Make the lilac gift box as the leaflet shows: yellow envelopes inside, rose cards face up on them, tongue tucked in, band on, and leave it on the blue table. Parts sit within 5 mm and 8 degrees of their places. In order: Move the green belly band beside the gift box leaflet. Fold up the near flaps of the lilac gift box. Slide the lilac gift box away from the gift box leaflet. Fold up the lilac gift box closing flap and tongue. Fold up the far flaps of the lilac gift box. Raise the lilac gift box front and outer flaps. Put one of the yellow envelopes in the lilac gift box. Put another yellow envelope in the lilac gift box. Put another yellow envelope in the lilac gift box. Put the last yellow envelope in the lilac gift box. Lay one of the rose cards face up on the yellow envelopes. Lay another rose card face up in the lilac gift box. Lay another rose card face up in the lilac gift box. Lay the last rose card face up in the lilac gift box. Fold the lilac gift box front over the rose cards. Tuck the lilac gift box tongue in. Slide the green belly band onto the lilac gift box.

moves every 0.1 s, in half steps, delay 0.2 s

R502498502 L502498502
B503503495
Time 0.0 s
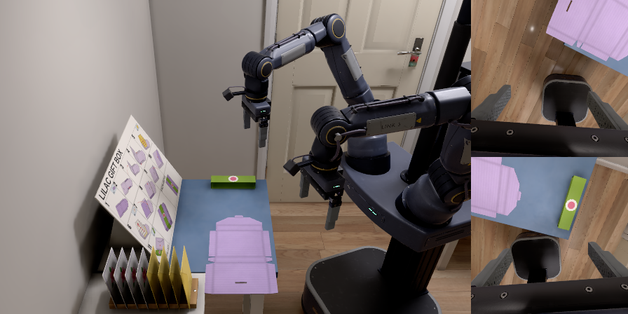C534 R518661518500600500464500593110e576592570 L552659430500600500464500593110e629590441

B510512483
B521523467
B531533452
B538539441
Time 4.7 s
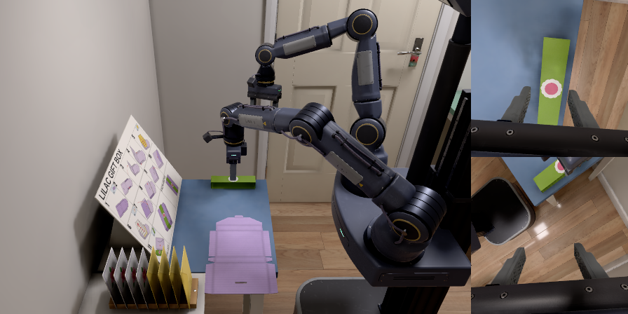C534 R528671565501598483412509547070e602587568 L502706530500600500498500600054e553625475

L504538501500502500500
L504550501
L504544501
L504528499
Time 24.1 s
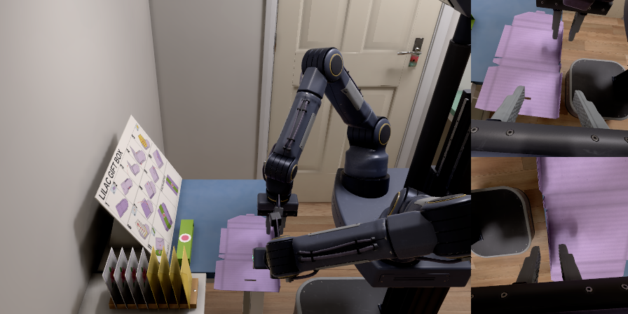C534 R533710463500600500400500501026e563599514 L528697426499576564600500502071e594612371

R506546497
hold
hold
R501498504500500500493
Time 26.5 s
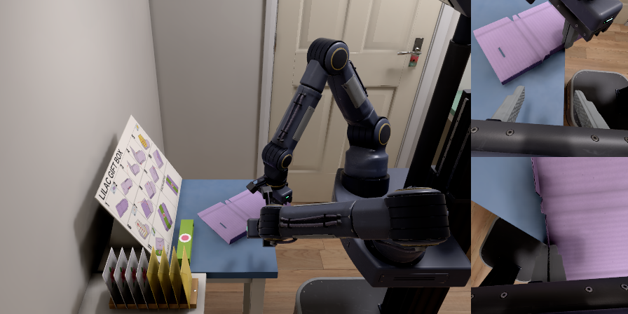C534 R532717489500600500440500580001e567595520 L525699454499577564600500502071e581613377

R436500541500550500500 L496506572
R432500540500550500500 L494504570
R432500540500548502500 L494504570
R439498535500542502500 L496504570
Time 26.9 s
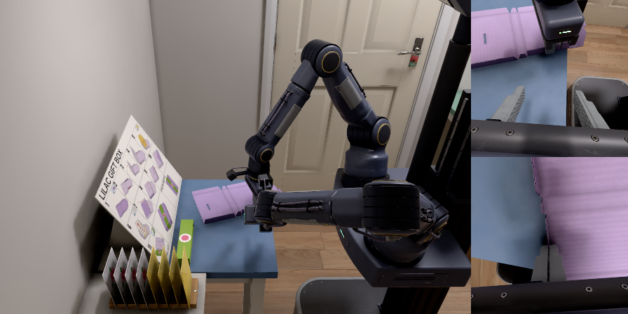C534 R520717498501600500471500596001e564597522 L523701468499577564600500502071e572614383

R453498524500530500519 L497504565
R474498515500518500500 L499502541
hold
L502498502
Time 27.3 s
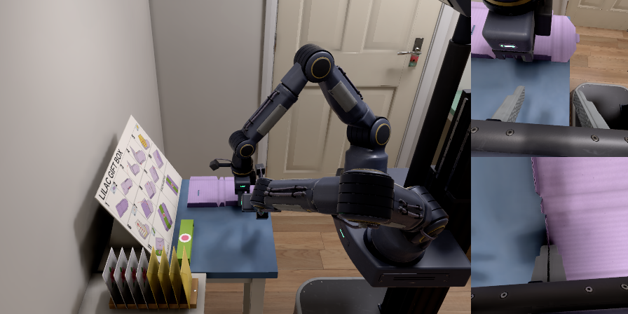C534 R508717504501600500497500600001e559601523 L522702482499577564600500502071e563614391

L502498500
hold
hold
hold
hold
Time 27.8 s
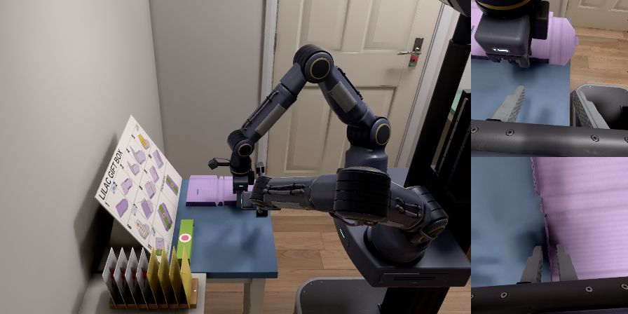C534 R508717504501600500499500600019e558601522 L522702483498577564600500502071e562614392

R502472500
R505448503500496500480
R525456514503474504500
R549482526505450505500
R560496530505436505500
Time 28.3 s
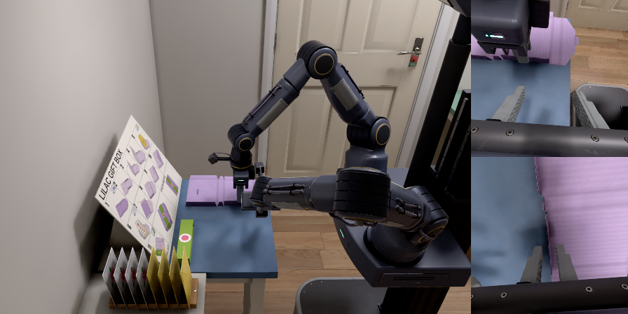C534 R508710504500600500496500600019e561599524 L522702483498577564600500502071e562614392

R562496532505434505500 L502500510
R560498532507436505500 L501512553
R562498532507434505500 L501526601
R562498532505434505500 L499532628500498500500
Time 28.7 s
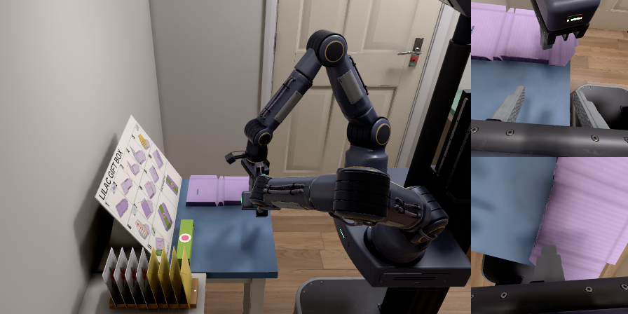C534 R520709510495600503455495589000e568593531 L522702484498576564600500502071e562614392

R560496532505436505500 L500532620
R562496532505434505500 L503536587
R560498528505434505500 L502542546
R555504525507436505500 L501544516
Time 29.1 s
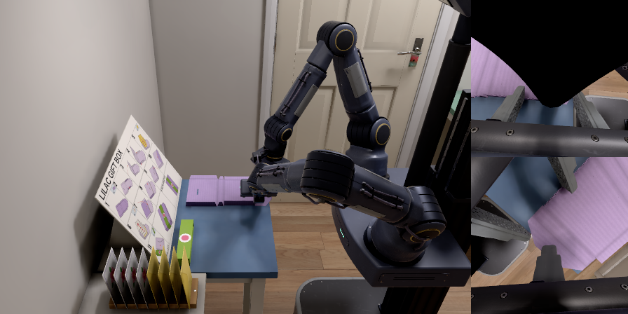C534 R532709517490599503419490558000e577588539 L521709508498576564600500503071e550617410

R546512521507438507500 L501542504
R533524515505440505500 L502528500
R519532507505448503500
R507524503502470502500
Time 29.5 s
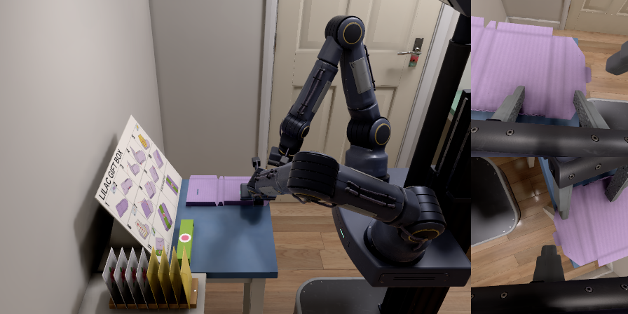C534 R542711522484599501403484516000e583585545 L521717512498576565600500503070e544623417

R502510500500488502500
hold
hold
hold
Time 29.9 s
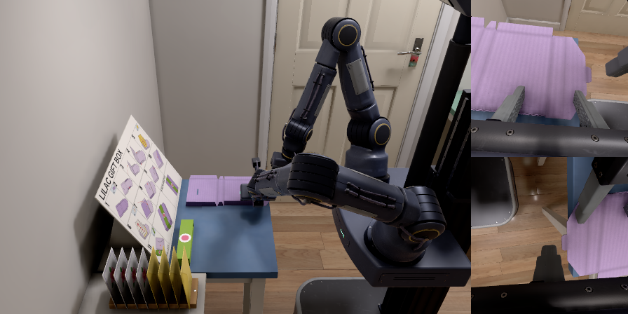C534 R543715523483598499402483496000e580587545 L521717512498576565600500503070e544623417

hold
hold
R500500500
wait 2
R500498500
hold
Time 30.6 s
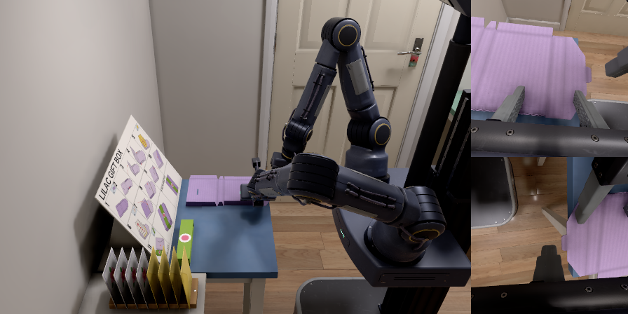C534 R543715523482598499402482496000e580587545 L521717512498576565600500503070e544623417

R498510498
R493532497
R487538498
R484522499
R486502500
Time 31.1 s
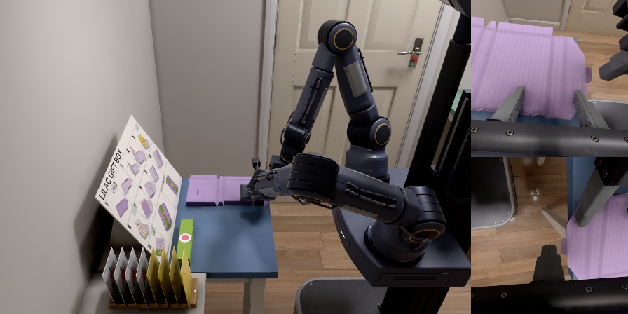C534 R542719522483598499402483496000e577588542 L521717512498576565600500503070e544623417

R492492501
R498490500501502496500
R496490501502502486500
R494490501500500478500
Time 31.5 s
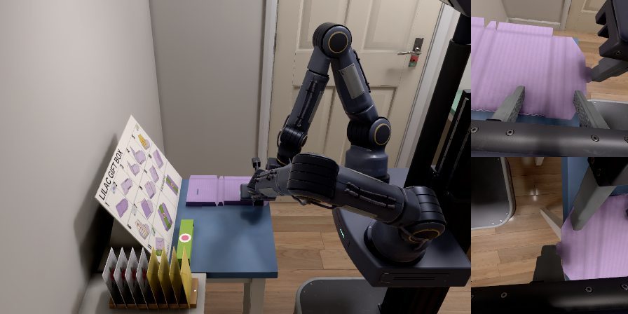C534 R540720522483599499402483496000e573590540 L521717512498576565600500503070e544623417

R494486501500500476500
R494486499499500482500
R494490499
R494494499
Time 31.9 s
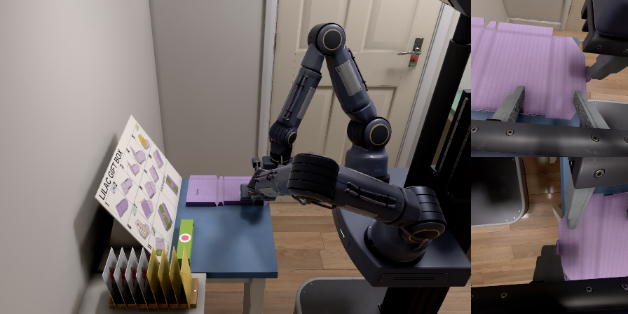C534 R539717522498600500400498497000e571592549 L521717512498576565600500503070e544623417

R492498499
R487502498
R484508499
R486510498
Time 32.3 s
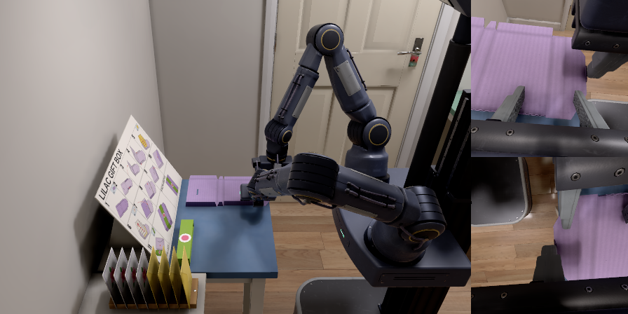C534 R537717522500600500400500497000e570593551 L521717512498576565600500503070e544623417

hold
R498500500
hold
hold
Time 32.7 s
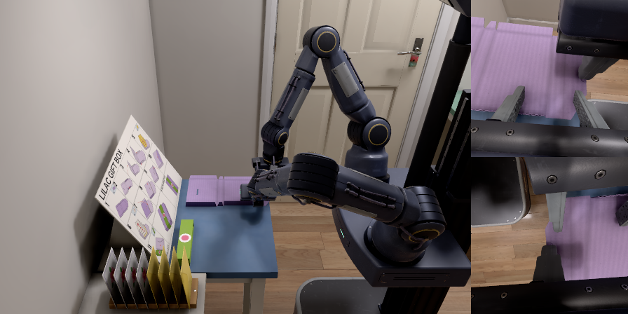C534 R534718522500600500400500497000e568594550 L521717512498576565600500503070e544623417

hold
R510484500501500506500
R516472501500500512500 L502506498
R520476501501500516500 L502488498
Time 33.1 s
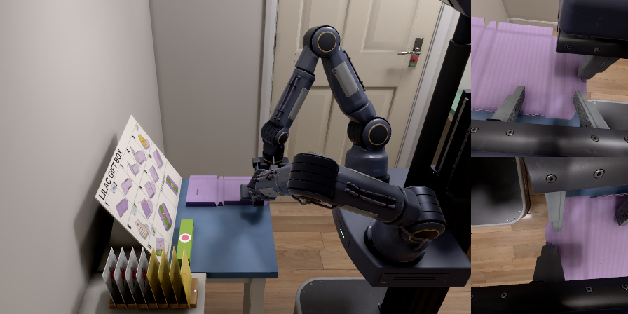C534 R534718522499600500400499497000e568594550 L521717512498576565600500503070e544623417

R520490501501500516500 L494468499498500500500
R522496500501500516500 L454462504
R524496500499500516500 L410472507
R516498499 L386484507
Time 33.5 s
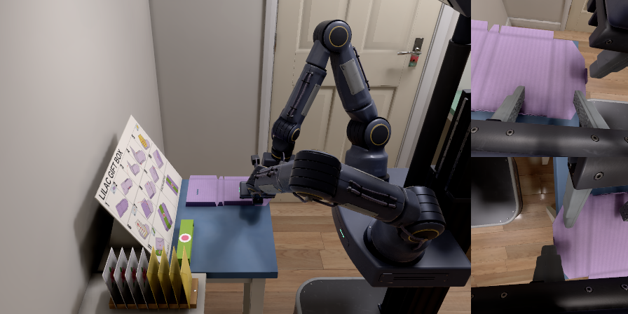C534 R538714522488599500401488497000e576590549 L520714512498576564600500503071e545621417

L388488509
L422504507
L458522503
L486538500
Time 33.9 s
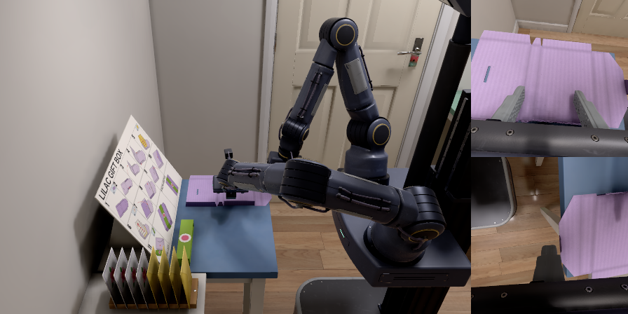C534 R540714522483598499402483497000e579587547 L497710513498577564600500503071e541628419

L498542498
L500528500
hold
hold
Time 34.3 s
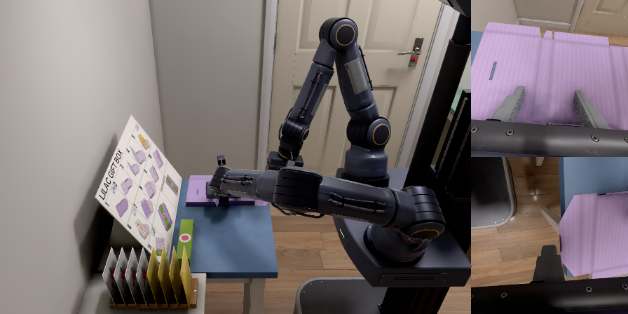C534 R541714522483599499402483497000e579587547 L494717513498576565600500503070e538635421

L502510498
hold
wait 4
R500528500
R496554499
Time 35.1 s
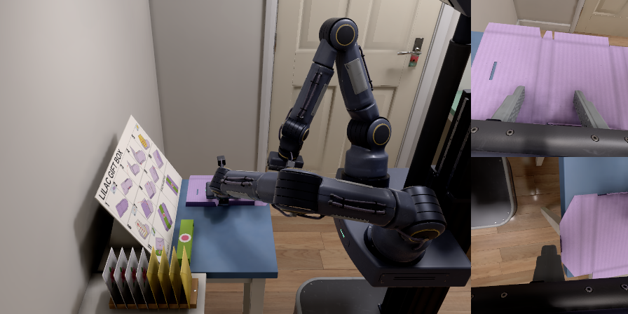C534 R541714522483599499402483497000e579587547 L494717513498576565600500503070e537636421

R487546498
R480514499
R482484501
R488470500
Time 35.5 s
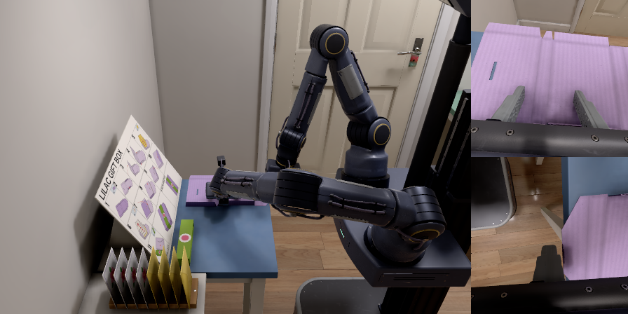C534 R539722522483599499401483497000e571591540 L494717513498576565600500503070e537636421

R488462500501500496500
R480458499500500490500
R469458499501500480500
R461460498500500474500
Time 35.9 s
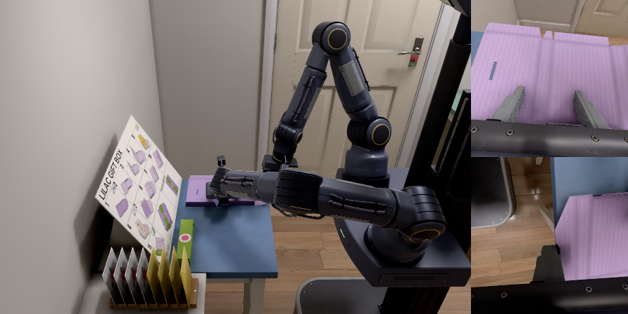C534 R536716522485599500401485497000e574590546 L494717513498576565600500504070e537636421

R457468497499500480500 L504510501
R457480497
R459492497
R461500496
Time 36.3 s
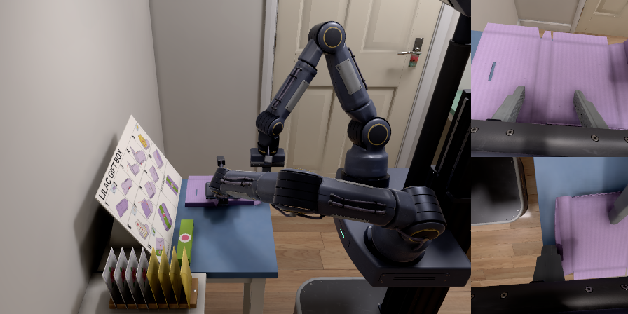C534 R529709522500600500400500497000e572592553 L494717513498576565600500504070e538636421

R465512498
R471520499
R484526501
R498524500
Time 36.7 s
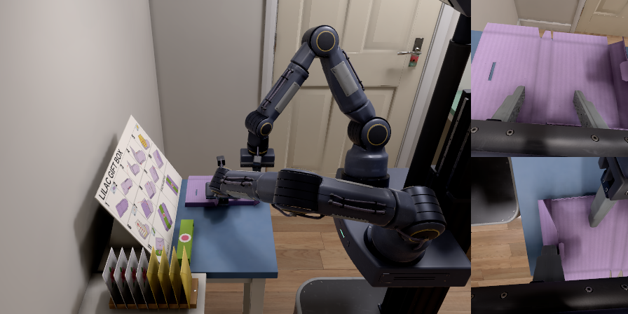C534 R521710521500600500400500497000e567595552 L494717513497576565600500504070e538635421

R510524500
R518518501
R522514500
R522510500
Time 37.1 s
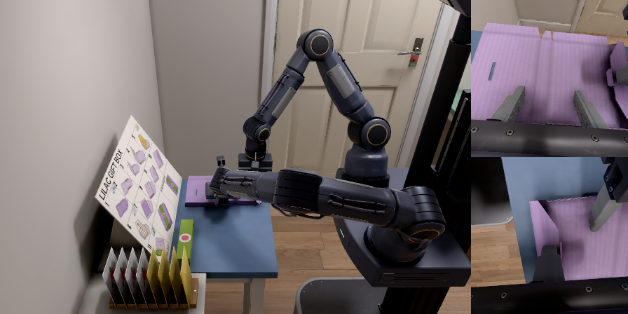C534 R520715521500600500400500497000e564598551 L494717513498576565600500504070e538635421

R522510500
R520508501
R514506502
hold
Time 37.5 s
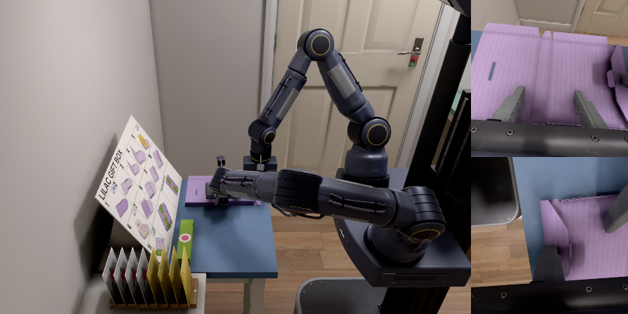C534 R525717522500600500400500497000e564597551 L494717513497576565600500504070e538635421

hold
hold
hold
R504488501
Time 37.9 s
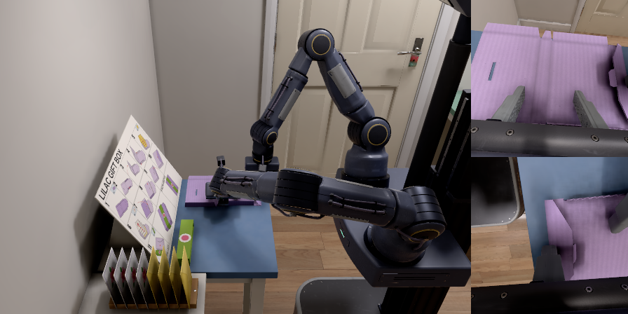C534 R525717522499600500400499497000e564597551 L494717513497576565600500504070e538635421

R508476501
R520466501
R531462501
R531452501
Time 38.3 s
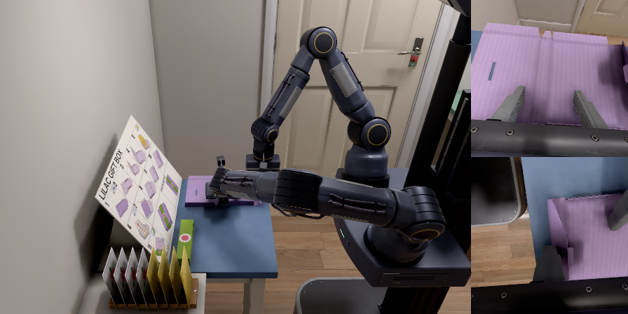C534 R527715522500600500400500497000e566596551 L494717513498576565600500504070e538635421

R519448505
R481464534494500499500
R442488565486500498500
R419500587482500499500
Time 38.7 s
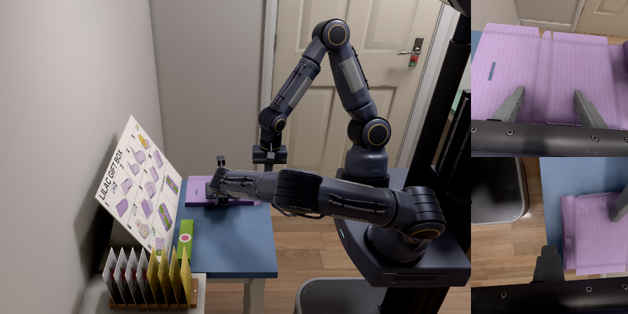C534 R531705523499600500400499497000e575591554 L494717513497576565600500504070e538635421

R417504585482500499500
R409508574482500501500
R403516559482500501500
R400524545482500501500
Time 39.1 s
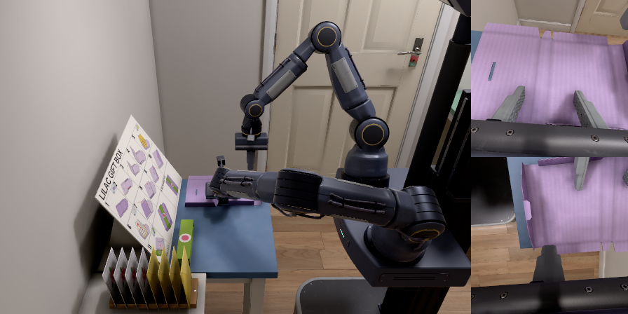C534 R515705539501599487400500497000e573596564 L494717513498576565600500504070e538635421

R408530534484500501500
R438536519490500502500
R471538507496500501500
R492526499
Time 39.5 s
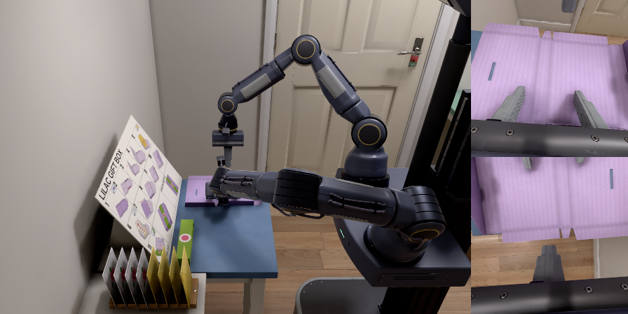C534 R495710547501597475400500497000e561608571 L494717513498576565600500504070e538635421

hold
R500500500
hold
R502504498
R499528492
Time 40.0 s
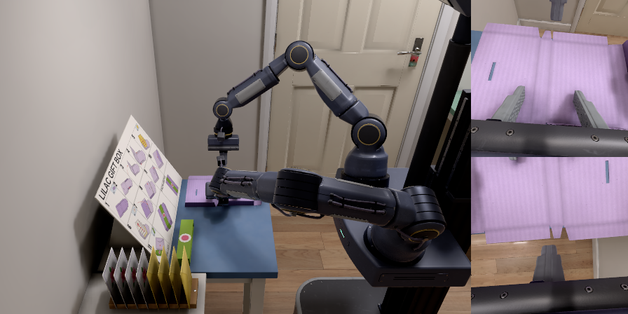C534 R493715548501597474400500497000e556614572 L494717513498576565600500504070e538635421

R496550487500498500500
R495540485
R500514486
R502490489
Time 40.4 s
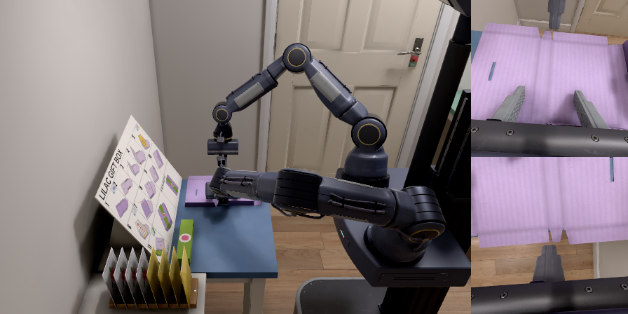C534 R492720547501597474400500497000e554617572 L494717513498576565600500504070e538635421

R503478493
R504472489512498500500
R504472487527498502500
R503474481535500502500
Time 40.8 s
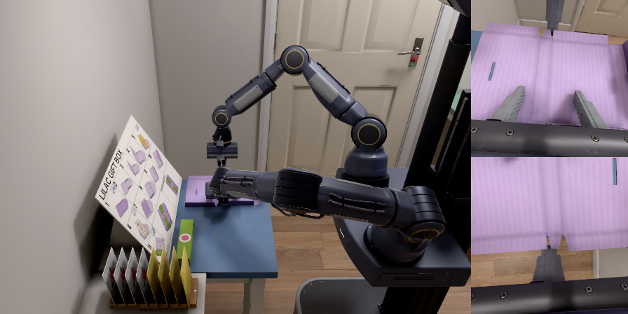C534 R492721545501597475400500496000e553617571 L494717513498576565600500504070e538635421

R503478479535500500500
R503484479522500500500
R503488479510500500500
R503494479
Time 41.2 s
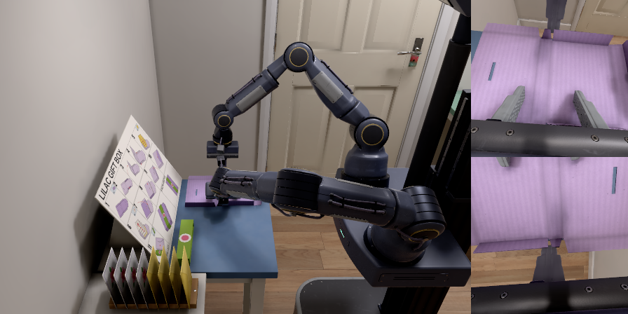C534 R492716543500600495400500496000e553610560 L494717513498576565600500504070e538635421

R502502475
R503512469
R503518469
R503514479
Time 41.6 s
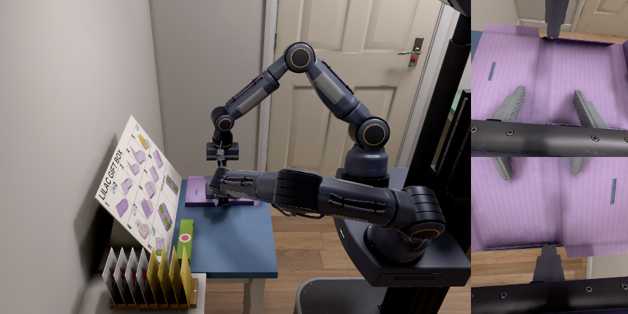C534 R492715539500600500400500496000e553609555 L494717513498576565600500504070e538635421

hold
hold
hold
hold
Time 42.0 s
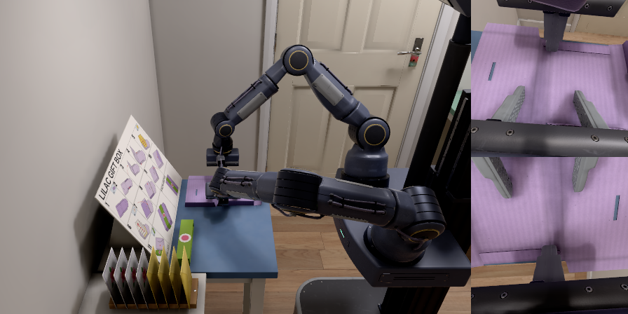C534 R493718534500600500400500496000e551610553 L494717513498576565600500504070e538635421

R501482508
R501466516
R500458526
R495464533498500500500
R478482540484500499500
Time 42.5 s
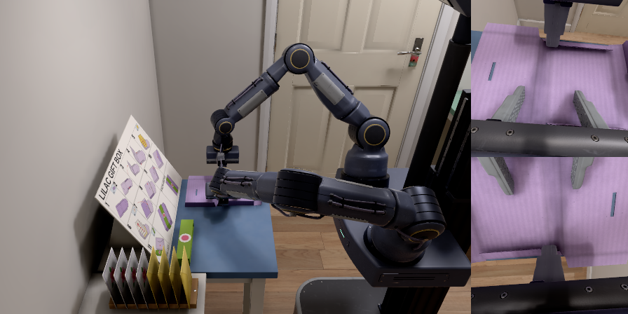C534 R493715536500600500400500496000e553609554 L494717513498576565600500504070e538635421

R459502545469500499500
R451524549464502500500
R458536540467502499500
R474552517480502499500
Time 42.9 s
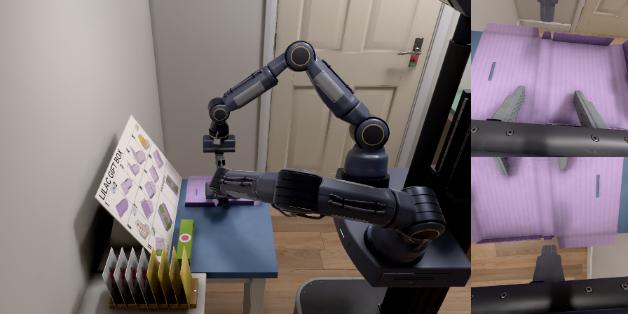C534 R488711544501599489400500496000e553611562 L494717513498576565600500504070e538635421

R491558495
R501542484
R502516486
R500490490
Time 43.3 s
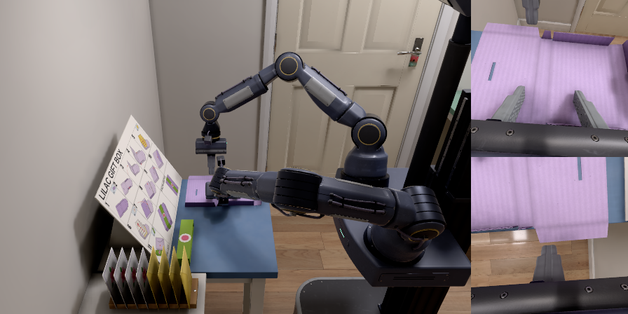C534 R482720548501596474400500497000e548623570 L494717513498576565600500504070e538635421

R501478494502500502500
R503472491512498500500
R502472489526500500500
R501476484535500500500
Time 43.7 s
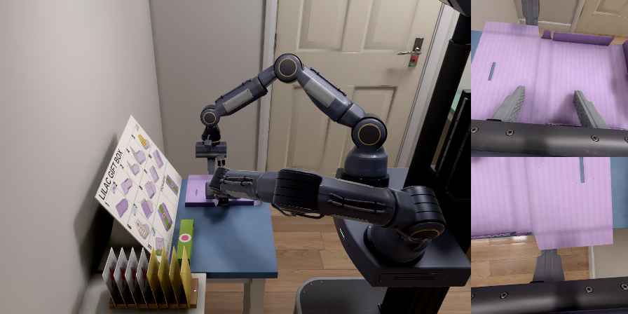C534 R482721546501597475400500497000e548623569 L494717513498576565600500504070e538635421

R502478477537500502500
R502482477525500502500
R503488479
R501496480
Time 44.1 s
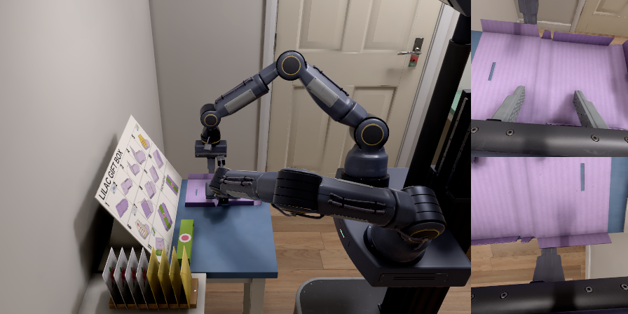C534 R482716544500600496400500497000e548616558 L494717513498576565600500504070e538635421

R502502475
R503510469
R503514471
R503512479
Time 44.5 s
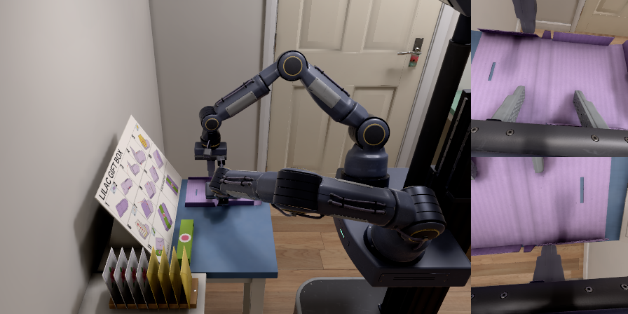C534 R482715539500600500400500497000e547615554 L494717513498576565600500504070e538635421

hold
hold
hold
R501484508
